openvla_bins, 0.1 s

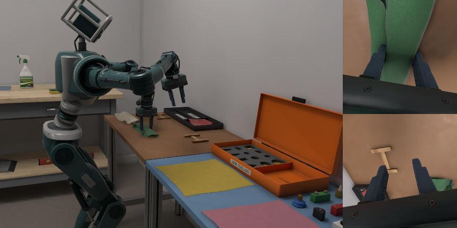R 33 -57 1599, 21 92 32, -90 31 -30, 41. L -139 82 1899, -2 97 23, 93 -7 37, 42. Base. Camera 526, 3 -97 -23

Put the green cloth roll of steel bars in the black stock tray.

128 128 128 128 128 128 94 128 126 128 128 126 128 74 128 128 128
